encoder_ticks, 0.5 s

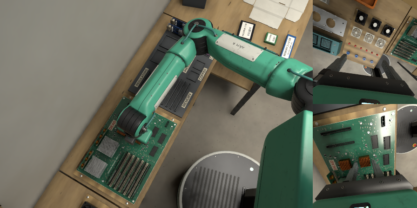R joints 68 31 -82 105 -109 92 -4, 529 -91 38, 0 0 -100, -97 22 0, 43. L joints 92 65 -83 115 95 -98 51, 511 334 224, 0 0 -100, 0 -100 0, 110. Torso joints 635. Base. Camera 399 97 981, 10 -33 -94, -96 -27 0
2827,2401,1112,3248,812,3089,2001,43,3093,2784,1108,3356,3124,934,2624,110,635,0,0,2048

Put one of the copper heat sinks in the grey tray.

2826,2406,1113,3251,811,3088,1999,43,3093,2784,1108,3356,3124,935,2624,110,635,0,0,2048
